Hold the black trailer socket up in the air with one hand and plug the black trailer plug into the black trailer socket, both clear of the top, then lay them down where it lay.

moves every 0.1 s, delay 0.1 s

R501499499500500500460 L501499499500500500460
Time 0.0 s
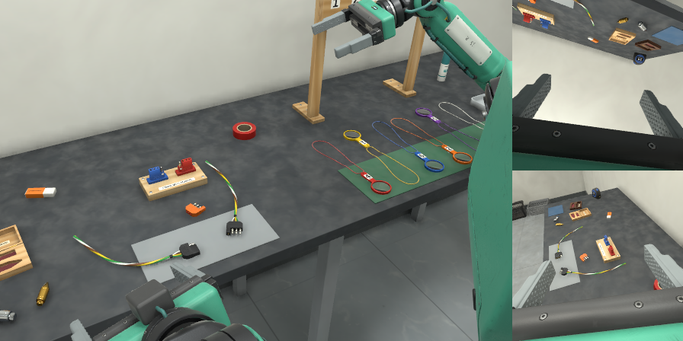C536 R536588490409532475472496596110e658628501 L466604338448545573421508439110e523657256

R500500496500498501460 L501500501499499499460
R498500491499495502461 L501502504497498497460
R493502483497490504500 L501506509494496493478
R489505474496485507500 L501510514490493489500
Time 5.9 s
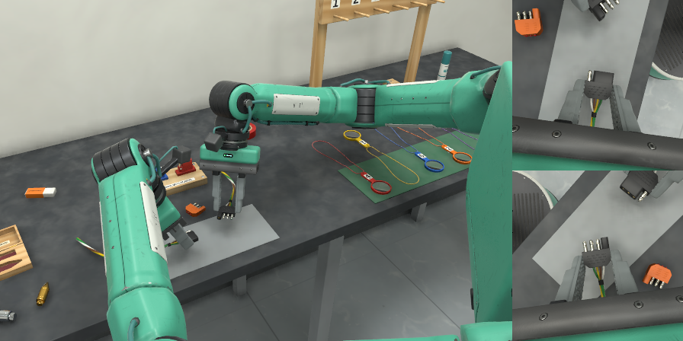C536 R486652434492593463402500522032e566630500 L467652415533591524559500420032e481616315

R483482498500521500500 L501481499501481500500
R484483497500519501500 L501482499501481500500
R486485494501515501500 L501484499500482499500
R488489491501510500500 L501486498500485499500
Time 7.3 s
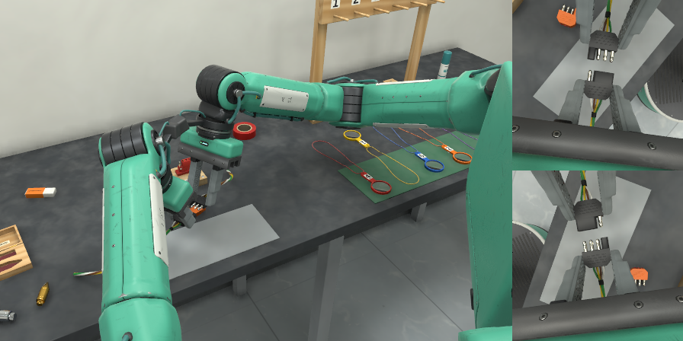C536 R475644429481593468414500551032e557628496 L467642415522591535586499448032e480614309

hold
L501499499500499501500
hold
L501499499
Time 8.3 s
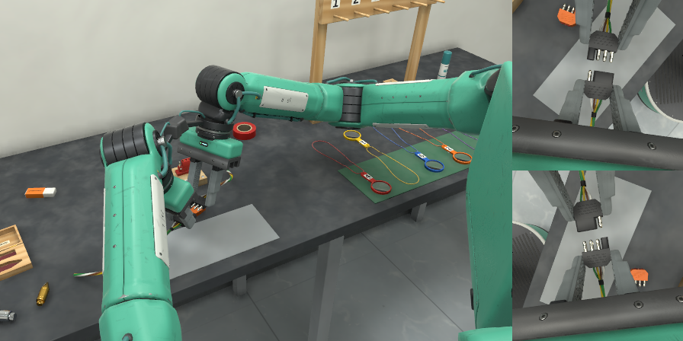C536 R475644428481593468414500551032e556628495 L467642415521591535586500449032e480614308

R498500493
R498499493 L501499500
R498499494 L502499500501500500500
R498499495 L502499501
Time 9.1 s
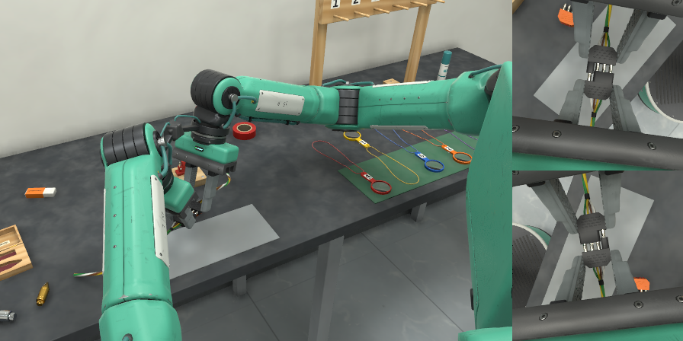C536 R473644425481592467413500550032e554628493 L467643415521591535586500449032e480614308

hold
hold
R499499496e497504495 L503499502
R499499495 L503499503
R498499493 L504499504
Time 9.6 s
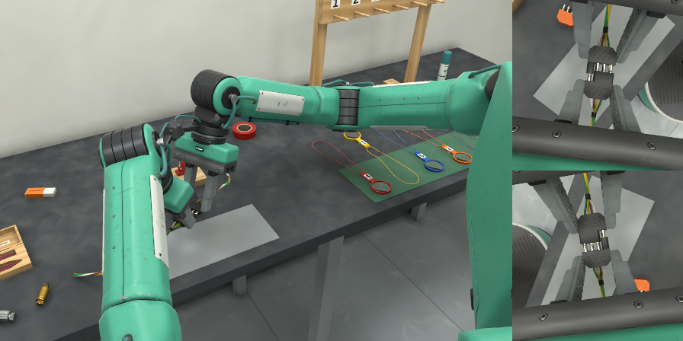C536 R473644425481592467413500550032e554629493 L467643415521591535586500448032e480614308

R497498491499500501500 L505498505502500499500
R496498490 L506498506
R496499488498500502500 L507499507
R495499487 L508499509503500498500
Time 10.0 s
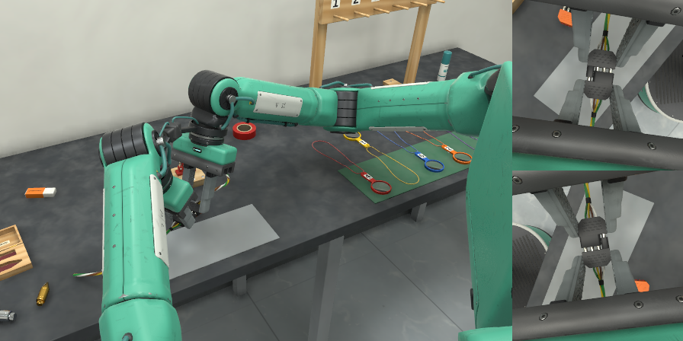C536 R472644424481593468413500550032e552629492 L467643415521591535586500449032e480614308

R495499486 L510499511
R495498486
R496499486496499502500 L510498510
hold
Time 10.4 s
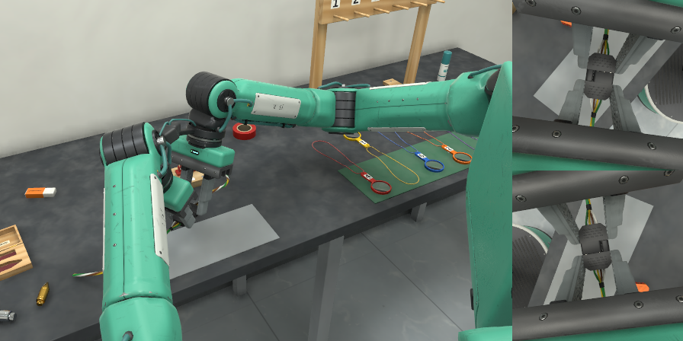C536 R472644423481593469414499550032e551628491 L467643415521591535586499450032e480614309

hold
R498499489 L510499510
R498499490497499502500 L509499508
R499499491 L507499505503501499500
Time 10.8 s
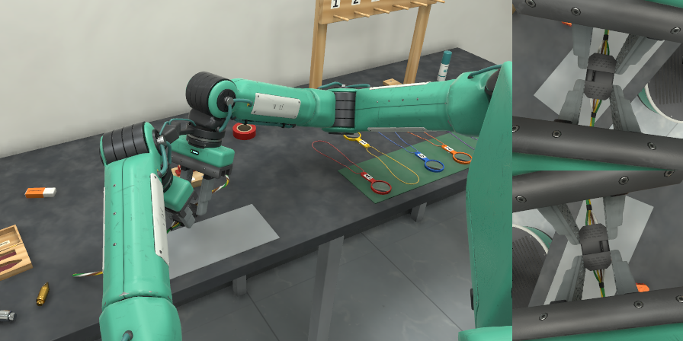C536 R472644423481593468413499550032e552629491 L467643415521591535586499450032e480614309

R500498494498499501500 L506498503
R501498496 L504498501501502500500
R502499499499500500500 L502499499
R503499500 L501499497500501500500
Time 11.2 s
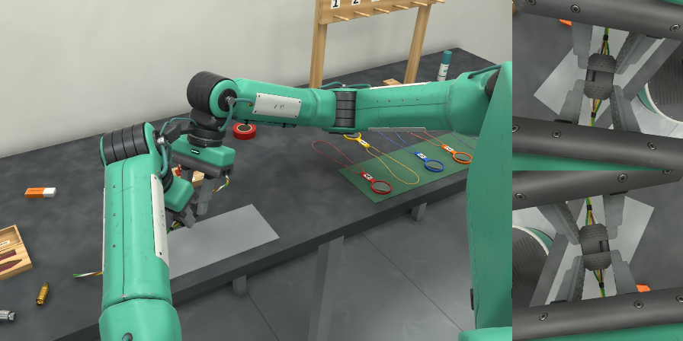C536 R472644422480592467414499551032e552629491 L467642415521591535586500449032e480614308

R503499501500499500500 L500499496
R502499502
hold
hold
R501499501 L499499498
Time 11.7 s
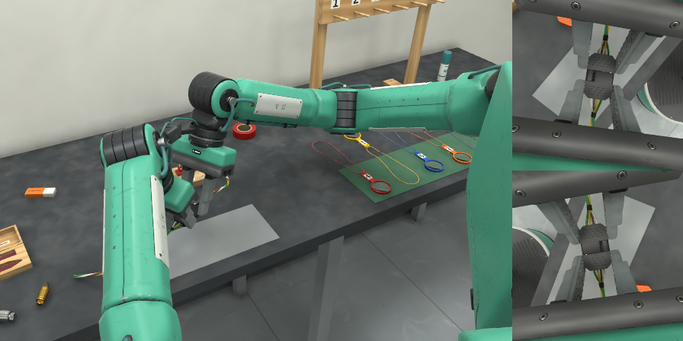C536 R472644422480592467414499550032e552629491 L467642415521591536586500449032e480614308

R501499500501499500524 L500499499
R501499500
hold
hold
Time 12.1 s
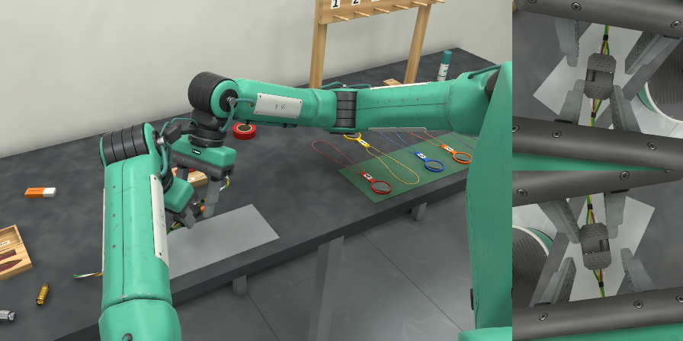C536 R472644422480592467413499550056e552629491 L467642415521591535586500449032e480614308

hold
R502495501 L501500499500501500500
R504490505 L501503499500502500500
R508483512 L501511499501505500500
R512479519 L501519500501508500500
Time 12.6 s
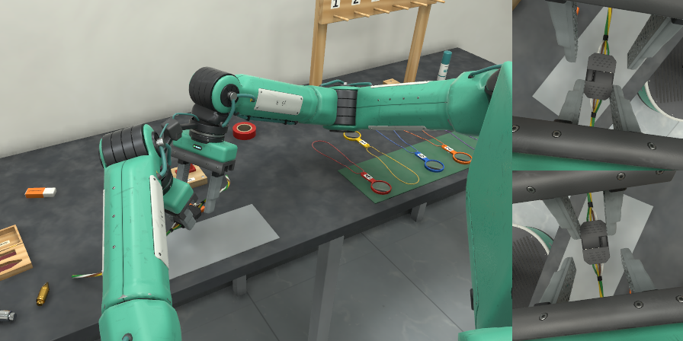C536 R474641425480592467413499550056e553627493 L467645414522591534584500446032e480615308

R516477525 L501526500500511500500
R519478531 L501530500500512501500
R521480533 L501530500500510501500
R519482530 L501526500500507500500
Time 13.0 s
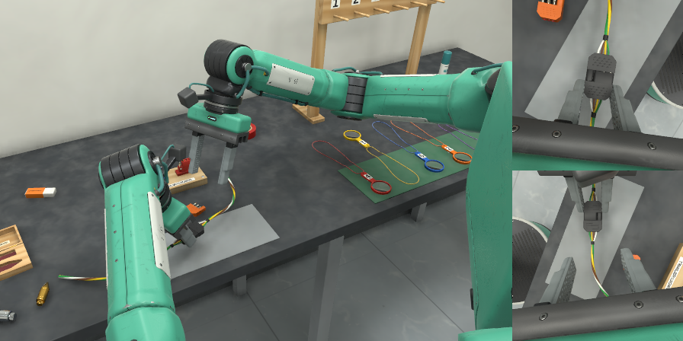C536 R482631439480592467413499550056e561622501 L467658415528591530574500432032e482619311

R514487522 L500518499
R509492514 L500512498
R505496505 L500507498
R502497501 L501503499
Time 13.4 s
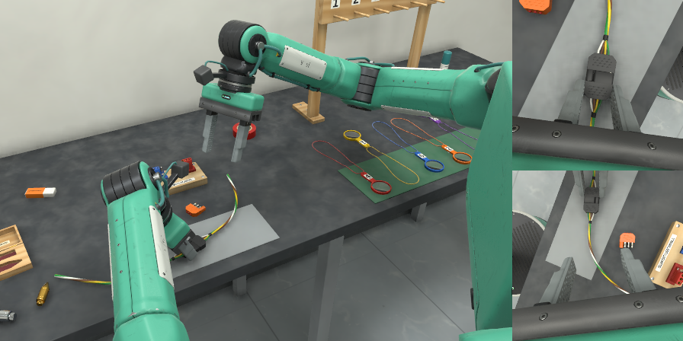C536 R485628445480592467413499550056e566620505 L467663415528591530573500431032e483622311

hold
R500499499 L501500499
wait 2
L501500499500500500524
hold
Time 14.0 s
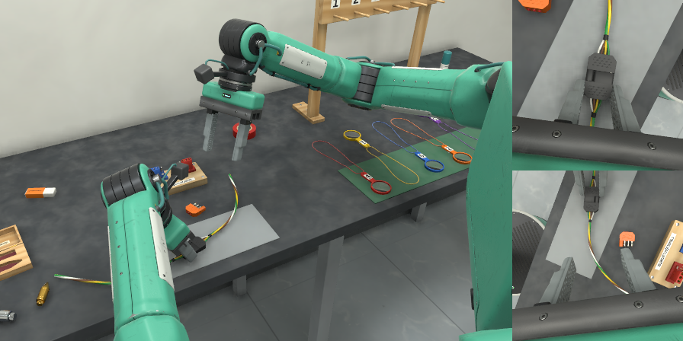C536 R485628445480592467413499550056e566620505 L467663415529591530573500431032e483622311

hold
hold
hold
L499496499
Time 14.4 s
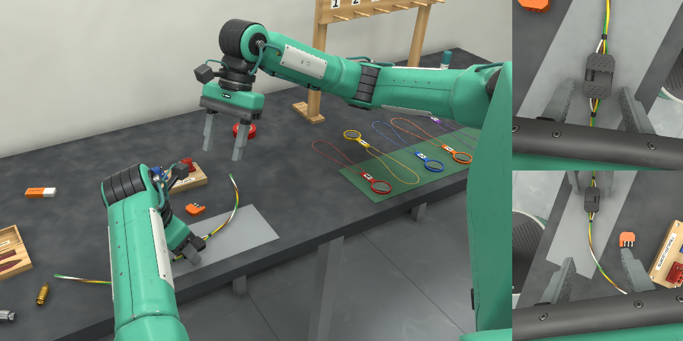C536 R485628445480592467413499549056e566620505 L467663415529591530573500431056e483622311

L498490497
L497480494
L497471490
L499463487
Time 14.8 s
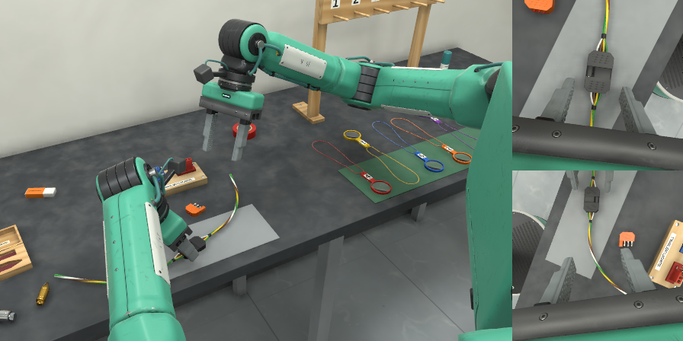C536 R485628445480592467413499549056e566620505 L466656413529591530573500431056e481619309

L502458484
L503457483
L504458484
L504469487
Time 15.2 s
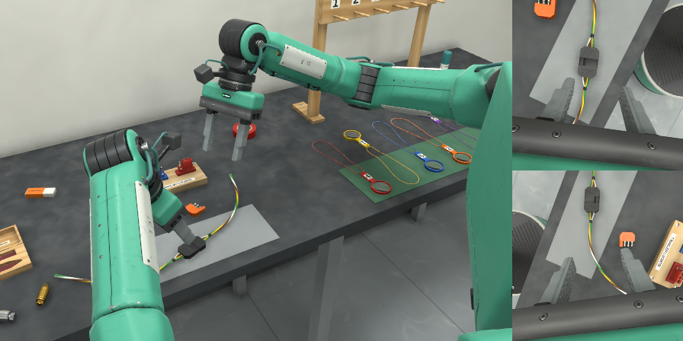C536 R485628444480592467413499549056e566620505 L467639406528591530573500431056e479611304

R501499499 L503480492
L501491496
hold
L501499499
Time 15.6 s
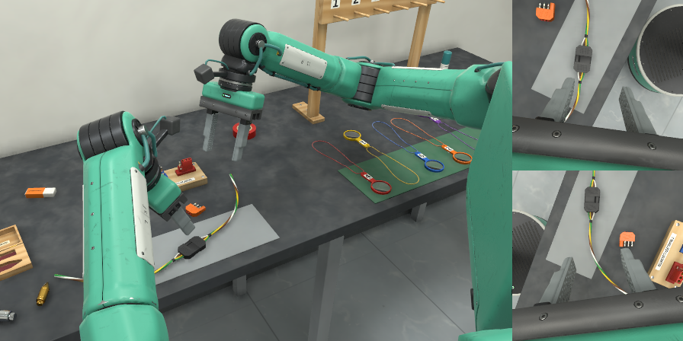C536 R485628445480592467413499549056e566620505 L467634405529591530572500431056e478609303

hold
hold
hold
hold
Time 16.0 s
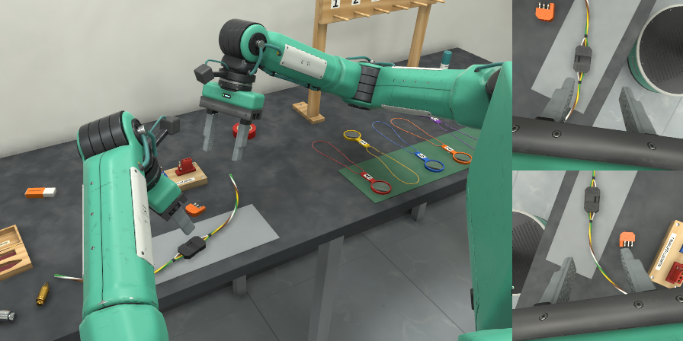C536 R485628444480592467413499549056e566620505 L467634404529591530572500431056e478609303

hold
hold
hold
hold
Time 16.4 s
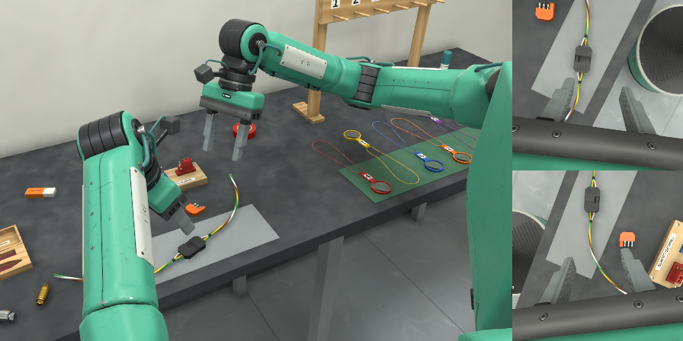C536 R485628444480592467413499549056e566620505 L467634404529591530572500431056e478609303

done
